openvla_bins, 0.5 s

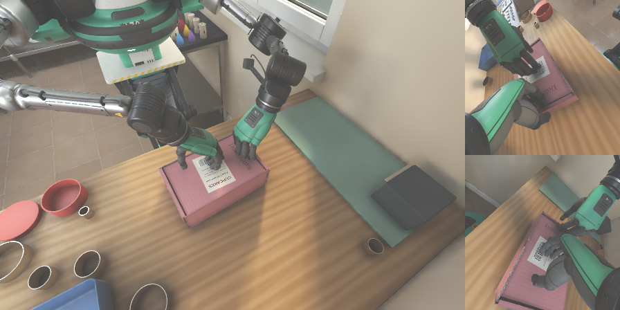R -92 18 542, -18 66 73, 87 -23 43, 50, tips 15 14 124, 21 79 125, 4 79 125, -12 80 122, -27 82 109. L 49 -28 579, 16 48 86, 78 -59 18, 16, tips 15 -30 125, 21 -60 125, 4 -62 125, -13 -64 121, -28 -66 110. Base. Camera 1397, 0 -59 -81

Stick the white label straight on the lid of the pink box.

122 113 123 128 128 128 136 128 128 128 127 128 128 128 128 128 128 128 128 128 128 128 128 126 125 128 128 128 69 128 128 128 127 126 128 127 127 128 128 128 128 128 128 128 128 128 128
